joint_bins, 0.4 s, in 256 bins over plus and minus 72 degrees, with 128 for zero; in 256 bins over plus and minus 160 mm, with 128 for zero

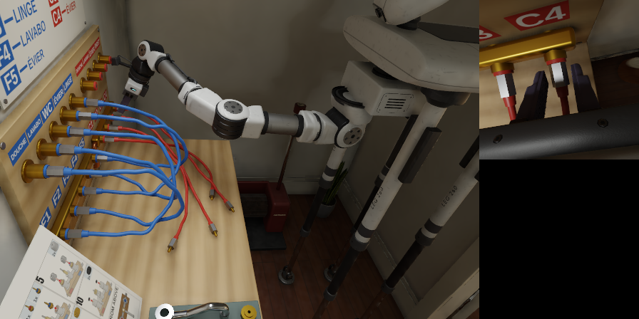R joints -9 93 77 65 -64 -86 -53, 932 -250 166, 47 0 -88, -2 -100 -1, 29. Torso joints 641. Camera 737 754 709, -19 -78 -60, -98 15 12

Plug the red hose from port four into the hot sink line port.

125 130 126 135 127 121 122 68 128
